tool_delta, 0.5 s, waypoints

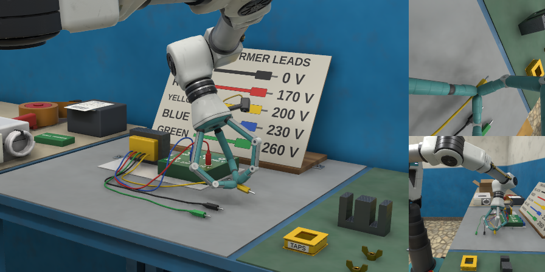R 81 412 1212, 38 83 -41, -15 -38 -91, 3, tips 0 -6 167, 7 3 166, -8 5 168. Camera 432, 0 24 97, 100 -2 0

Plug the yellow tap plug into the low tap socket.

R509469397533443510497t500502499i498499499m505497497
